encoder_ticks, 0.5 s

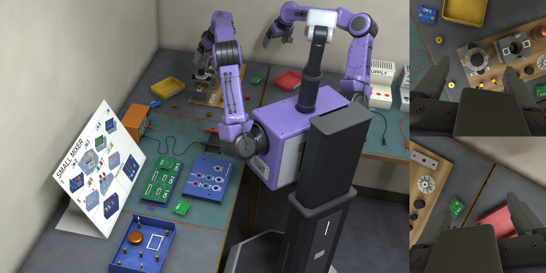R joints 149 32 24 85 -35 -65 46, 630 -313 179, 42 -5 -91, -9 -100 2, 89. L joints 151 -5 28 75 -10 -72 74, 605 71 221, 40 13 -91, 29 -96 0, 86. Torso joints 603. Base. Camera -902 958 1246, 66 -40 -64, -50 -87 3
3742,2409,2327,3019,1648,1311,2577,89,3769,1989,2371,2905,1937,1228,2890,86,603,0,0,2048

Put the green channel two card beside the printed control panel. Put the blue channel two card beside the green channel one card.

3607,2377,2409,2933,1732,1211,2398,81,3610,2131,2336,2724,2026,1039,2731,76,603,0,0,2048
